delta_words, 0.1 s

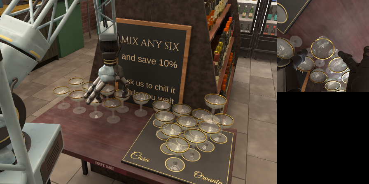R -120 594 1035, 1 100 1, -93 1 -37, 100, tips 0 -63 176, 30 124 157, 0 61 178, -30 124 157. Base. Camera 721, 1 48 88, 100 -2 0

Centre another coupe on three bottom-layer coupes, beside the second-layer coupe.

R down 26 away 1 close 9t500503500i500499501m500496500r500499500 B500500500
